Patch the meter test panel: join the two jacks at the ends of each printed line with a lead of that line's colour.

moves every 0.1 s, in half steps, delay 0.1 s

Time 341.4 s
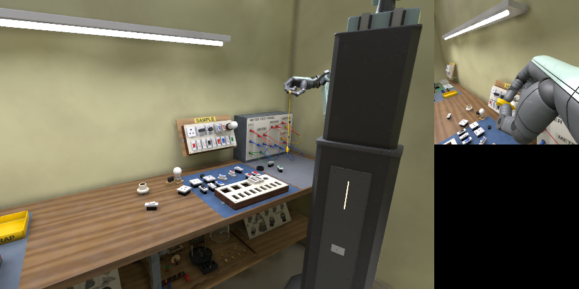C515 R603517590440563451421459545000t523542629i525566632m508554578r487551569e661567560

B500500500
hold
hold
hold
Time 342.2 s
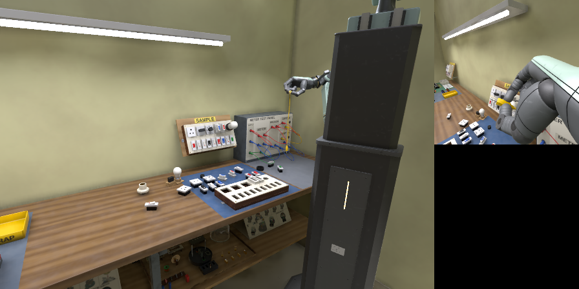C515 R603517591440563451421459545000t523542629i525566632m508554578r487551569e661567560

hold
hold
hold
hold
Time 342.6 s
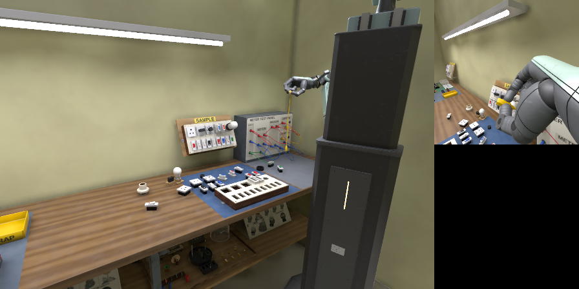C515 R603517590440563451421459545000t523542629i525566632m508554578r487551569e661567560

hold
hold
hold
hold
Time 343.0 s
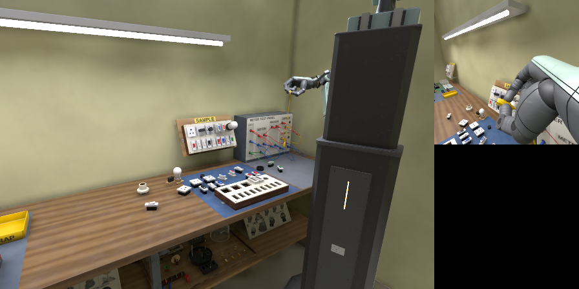C515 R603517590440563451421459545000t523542629i525566632m508554578r487551569e661567560

hold
hold
hold
hold
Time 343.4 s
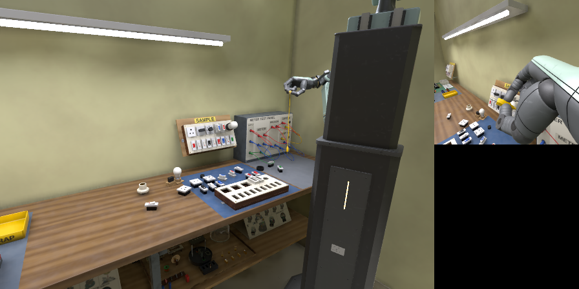C515 R603517590440563451421459545000t523542629i525566632m508554578r487551569e661567560

hold
hold
hold
hold
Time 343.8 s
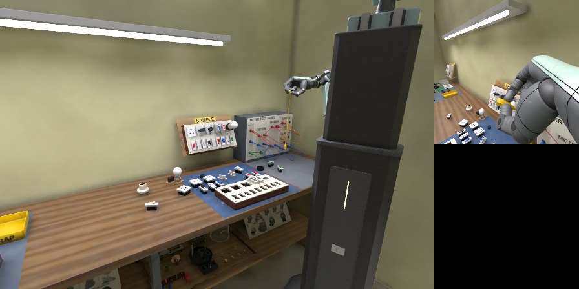C515 R603517590440563451421459545000t523542629i525566632m508554578r487551569e661567560

hold
hold
hold
hold
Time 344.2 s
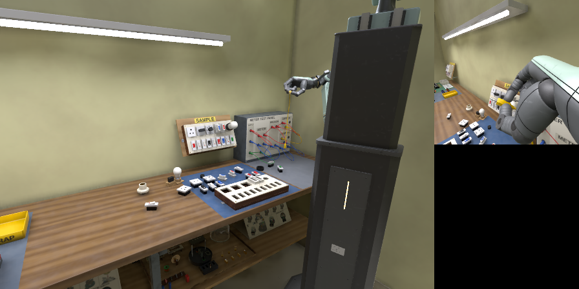C515 R603517590440563451421459545000t523542629i525566632m508554578r487551569e661567560

hold
R511522516498512492500
R521548531497526484500
R532570543495538478500
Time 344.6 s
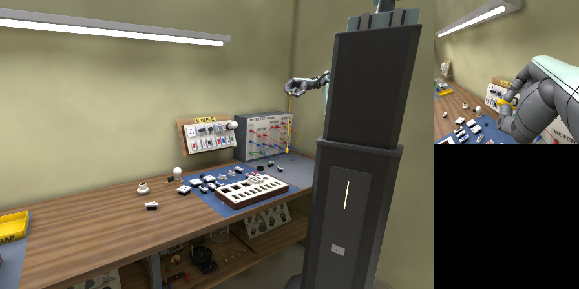C515 R604520593439565454422463550000t523542629i525566632m508554578r487551569e661568559

R538586548493548474500t500505497i501496498
R542596546491554472500i501495498m500500499
R542598538491556470500t500506497i501494497m500500498r500500499
R541600532489556472500t501507497r500501499
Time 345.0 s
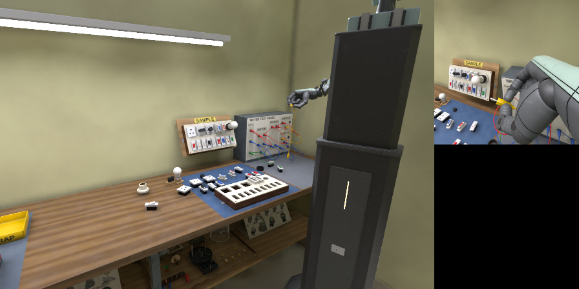C515 R613540604439574472440480578000t523542628i525566632m508554578r487551569e664575550

R543598526487558475500t501508496i501493496
R549596520487558475500
R555594516485558477500r500500499
R565590517481560481500m500500499
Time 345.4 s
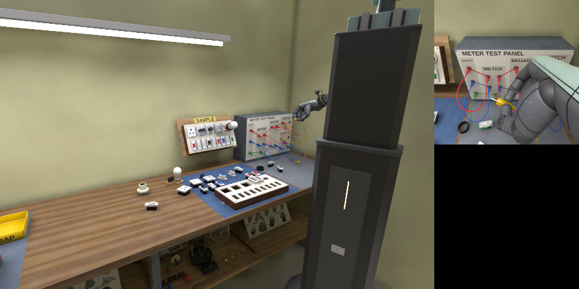C515 R623562610445582488477498597000t523542628i525566631m508554576r487552568e662583535

R573586521479560485500
R581580528477558489500
R588576536476558493500
R588566552474558497500
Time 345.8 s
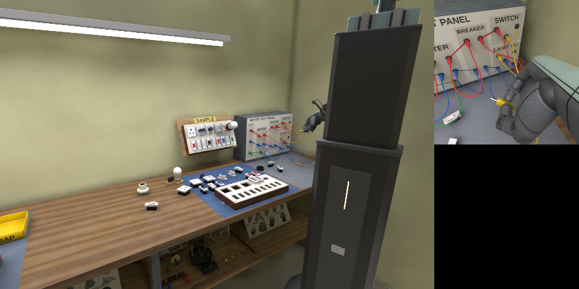C515 R643582616449586498526518595000t523542628i525566631m508554575r487552567e662587524

R585556568472558501500
R576544589474556503500
R559538602476552507500
R535532607480544507500
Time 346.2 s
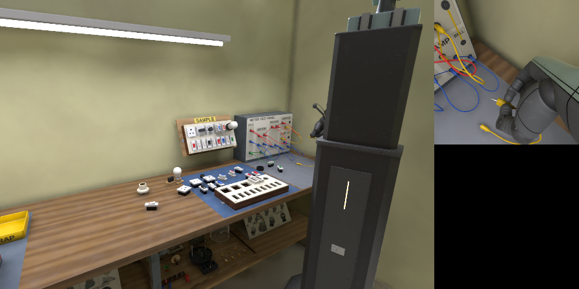C515 R658592631446584502557535575000t523542628i525566631m508554575r487552567e664584532

R513528606484536507500
R490526603490528506500
R472526601494522506500
R456526596496516504500
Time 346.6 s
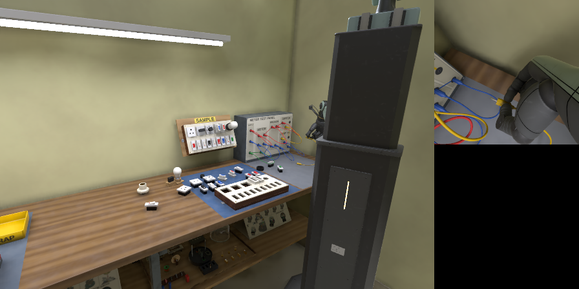C515 R660599654441581506570547554000t523542628i525566631m508554575r487552567e666574550

R446526588498512502500
R441526581500508502500
R445520566500504500500
R454514548
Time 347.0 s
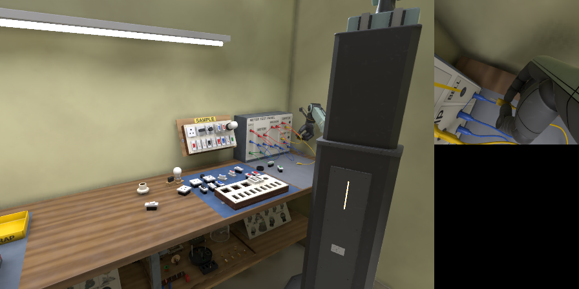C515 R649605673440579507572550547000t523542628i525566631m508554575r487552567e661563564

R473506525502502500500
R490500508
Rt501507496i501494497
Rt501505497i501496498
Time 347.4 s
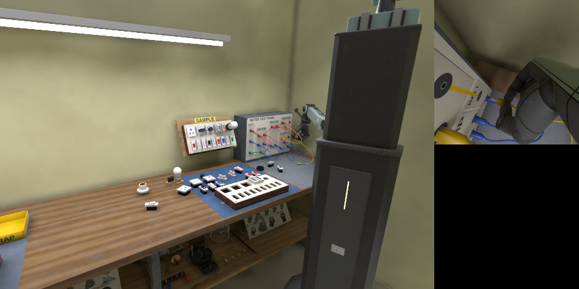C515 R644606677440580508573550547000t523542628i525566631m508554575r487552567e659558569

Rt500504498i500497499m500500501r500500501
Rm500500502r500499502
hold
R500500502m500500502
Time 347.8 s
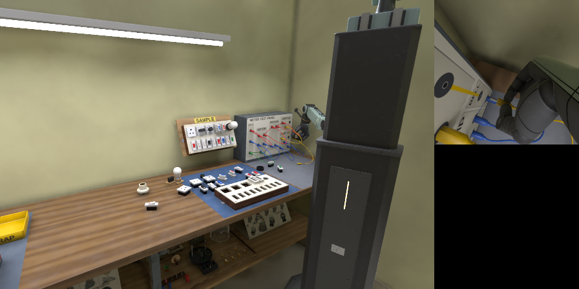C515 R644606678440580508573550547000t523542628i524566632m508554577r487551569e659558569

hold
hold
hold
R494498504
R490496508498502498500
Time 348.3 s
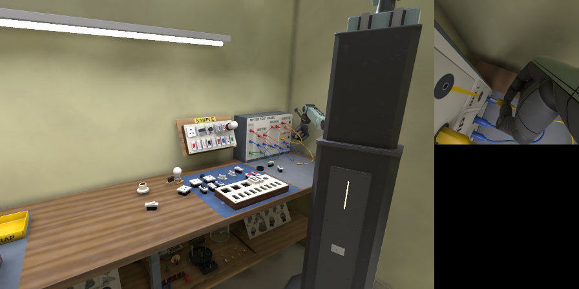C515 R644606678440579508573550547000t523542628i524566632m508554578r487551569e658558570

R489496513
R489498515
R493500512
R496500508
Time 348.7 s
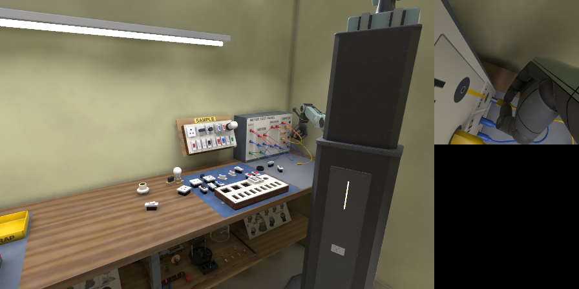C515 R642606680441580508573550546000t523542628i524566632m508554578r487551569e657555572

R496500504
R494498506
hold
hold
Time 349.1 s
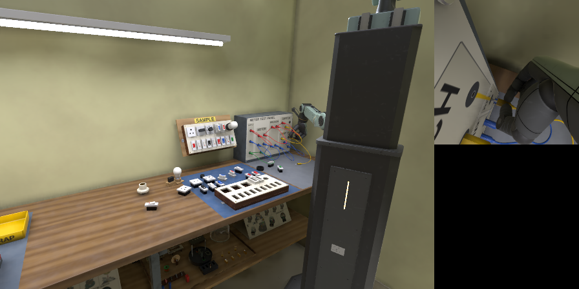C515 R641606682441580508573550546000t523542628i524566632m508554578r487551569e657553574

Ri501496498
Rt501505497i501495497m500500499
Rt502508496i502493496
R500498502506504504500t503515492i503487492m500500501r500500501
